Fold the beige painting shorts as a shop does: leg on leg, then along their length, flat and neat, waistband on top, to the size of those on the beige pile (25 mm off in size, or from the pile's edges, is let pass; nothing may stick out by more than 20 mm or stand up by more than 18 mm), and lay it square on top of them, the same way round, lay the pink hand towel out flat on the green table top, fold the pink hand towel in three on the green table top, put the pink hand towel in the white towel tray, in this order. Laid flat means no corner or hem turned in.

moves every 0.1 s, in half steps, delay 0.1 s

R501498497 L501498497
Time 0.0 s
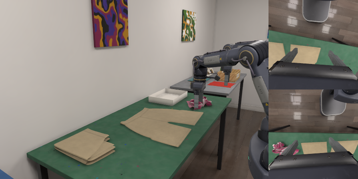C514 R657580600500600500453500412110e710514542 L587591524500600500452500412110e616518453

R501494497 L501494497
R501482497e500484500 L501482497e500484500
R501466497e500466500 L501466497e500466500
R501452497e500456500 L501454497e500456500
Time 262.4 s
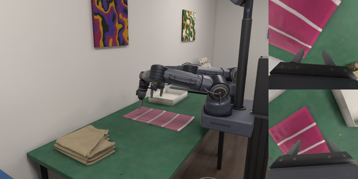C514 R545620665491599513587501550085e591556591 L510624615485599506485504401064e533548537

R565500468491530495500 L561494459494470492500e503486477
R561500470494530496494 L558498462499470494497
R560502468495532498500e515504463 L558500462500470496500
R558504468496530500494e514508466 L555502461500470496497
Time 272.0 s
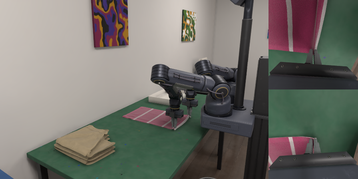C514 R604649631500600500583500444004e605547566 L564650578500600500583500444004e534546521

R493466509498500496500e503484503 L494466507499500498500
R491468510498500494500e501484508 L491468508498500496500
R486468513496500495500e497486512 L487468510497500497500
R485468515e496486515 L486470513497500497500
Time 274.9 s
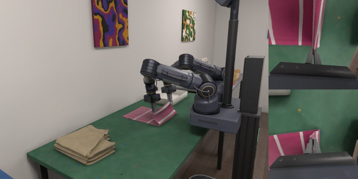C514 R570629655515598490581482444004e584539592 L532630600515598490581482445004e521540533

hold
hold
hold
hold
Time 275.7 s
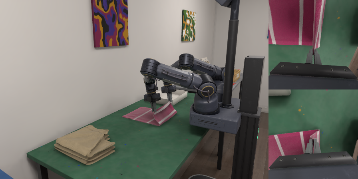C514 R571628655514598490581483444004e584539592 L533629600514599491582483445004e521540533

hold
hold
hold
hold
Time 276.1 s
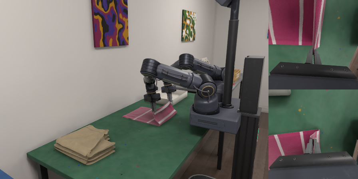C514 R571628655514598490581483444004e584539592 L533629600514599491582483445004e521540533

hold
hold
R499502503498500496500 L501500502498500496500
R498504505495500493500 L497502503495500493500
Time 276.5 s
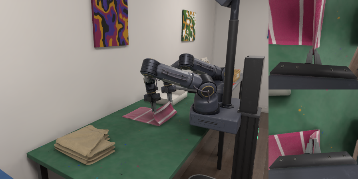C514 R571628655515598490581482444004e584539592 L533629600514599491581483445004e521540533

R494508507492500491500 L496508506492500491500
R491512510490500487500 L495510509490500487500
R489514511488500483500 L492512508488500483500
R488516512488500481500 L491514508486500482500
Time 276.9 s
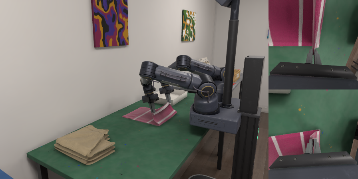C514 R568631657523596484579472446004e581542597 L531631601523596485580473446004e519544537

R488520512485500480500 L491518510485502480500
R488522512485500480500 L491520510485502480500
R488522512486500482500 L491520510485500480500
R488522512485500480500 L489520509485500480500
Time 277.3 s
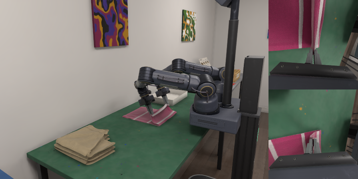C514 R565635659537589475574455450004e576549609 L529635603537589475574455449004e517553545

R488524512485500480500 L489522509487500480500
R486526513487500480500 L489524511485500480500
R488526512488500481500 L489526511486500482500
R489528511486500482500 L489528509486500482500
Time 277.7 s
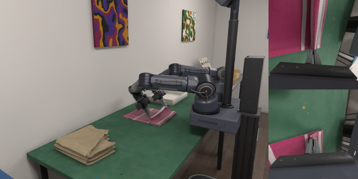C514 R561641662550580466566439455004e573559622 L526641606550580466566439455004e517563555

R492526508486502482500 L491528508488500481500
R492524508489502485500e506546569 L492524508489500485500
R494518507493500488500e508536560 L495518504491500489500
R497512503494500492500 L499512503495502493500
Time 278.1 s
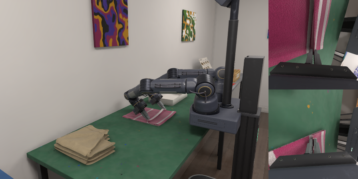C514 R559647664559569459557428461004e573570635 L523646608560569460557428461004e519574565

R500506500 L500506500497502497500
L502500499
hold
hold
hold
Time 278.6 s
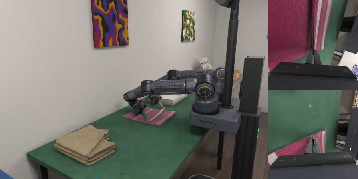C514 R558648664561567458555426462004e574573640 L523648608561567458556426462004e521577569

hold
L501498497499500498500
hold
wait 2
R503498501500500500510 L502498499500498500510
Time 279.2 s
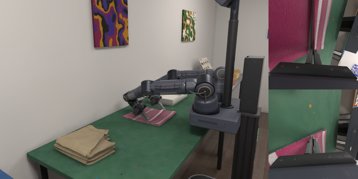C514 R558648664561567458555426462004e574573640 L523648608561567458555426462004e521577569

R503498501500500500516 L502498499501498502516
R503498501
R503498501500498500521 L502496499500500500521
R503496501
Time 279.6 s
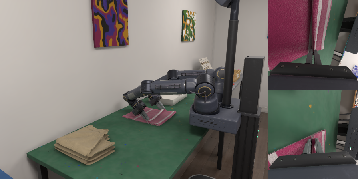C514 R558648664561567458555426462022e574573640 L523648608561567458556426462011e520577568

R500494500500500500505 L501494502500500500512
R500494500 L501494502
R499494503 L499494503
R493494505 L493494505
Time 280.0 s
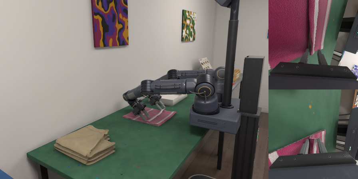C514 R558647664561567458555426462030e574573641 L522647608561567458556426462030e520577568

R487494510501500502503 L487492510501500502503
R486494513502500504500 L486492513
R484492513502500504500 L484492513502500504500
R483494512 L483494512503500503500
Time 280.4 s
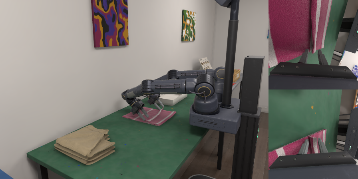C514 R555646667560568459556427462033e574574644 L519646611561568459556427462033e522577572

R485494511502500504500 L483492512503500503500
R486488513506500508500e503490516 L484488513505502507500
R484480513509500511500 L481482512507502512503
R483478512510500513500 L481480512508500514500
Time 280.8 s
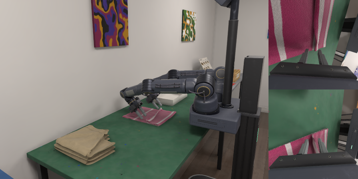C514 R550644670557572461559430460033e576574648 L515644613557572461559430459033e523576575

R483480512510500513503 L482480514510500513500
R483480512508500514500 L482478514510500513500
R484480513508500514500 L481478512510500513500
R483478512510500513500 L481480512508500514500
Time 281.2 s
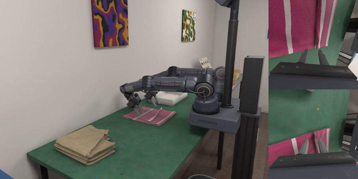C514 R546640673550580466566439455033e575568646 L510639617550580466566440455036e522571573

R485480511510500513500 L482482514508500514500
R492488506 L491488510506500508500
R499494503502500504500
L502498499
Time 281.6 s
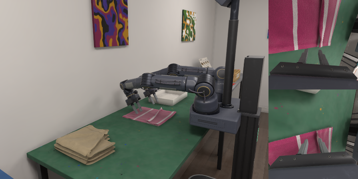C514 R543637675544585470570447452036e574562644 L507637619544585470570447452036e521566572

hold
hold
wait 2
R507500491503500503500 L509500496503500503500
R514500481505500507500 L518500492505500507500
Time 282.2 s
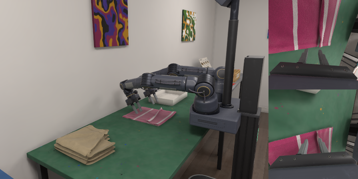C514 R543637674544585470570447452036e574562643 L507637619544585470570447452036e521566572

R520498470507500510500 L529498487507498512500
R525498463510500513500 L539498485511498515500
R530498454512500517500 L546498480512500517500
R533498449513500520500 L548498479512500519500
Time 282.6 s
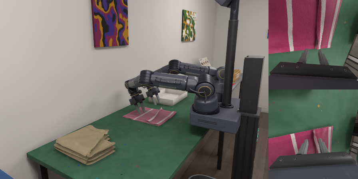C514 R547637669537589474573455450036e574554630 L512637617537590475574455450036e519560562

R533500449515500520500 L551500482514500518500
R531502450515500520500 L550502481515500520500
R531504450515500520500 L550502481515500520500
R531502450515500520500 L550502481513500520500
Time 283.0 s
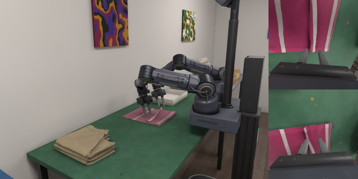C514 R554637656521597485580474445036e578542610 L524637612521597486580474446036e518551550

R528506449512500519500 L550506481512500519500
R525512448512500519500 L549512483514500518500
R525518452512500519500 L545518483515500520500
R525522461512500519500 L539522483512500519500
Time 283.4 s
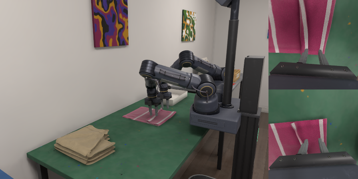C514 R560640645507600495582492444036e585535594 L534640608507600496582492444036e520543544

R521530478509500511500 L529530487507500510500
R517538488 L520538491
R511536495 L511536495
R507528497 L507528497
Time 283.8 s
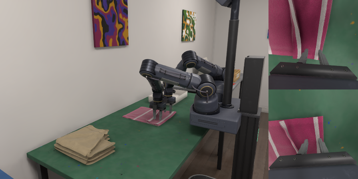C514 R563647641500600501582500443036e589535587 L539647605500600500583500444036e520543544

R506516498 L506514498
hold
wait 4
L501498502
hold
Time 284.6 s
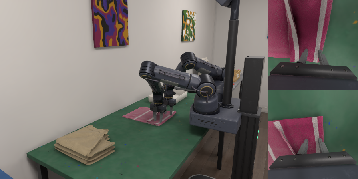C514 R564650640500600500582500443036e587537588 L540650605500600500583500444036e519545545

hold
hold
R499498503 L497498503
R494498507 L492498508e497510497
R488500512 L488498512
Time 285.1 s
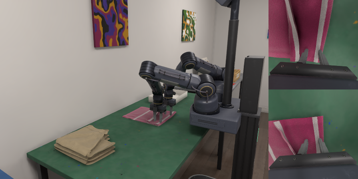C514 R564650640500600500583500444036e587537588 L539650605500600500583500444036e519545545

R482500514 L482500514
R477500518 L478500516
R474498520 L476500519
R474498520 L474498520
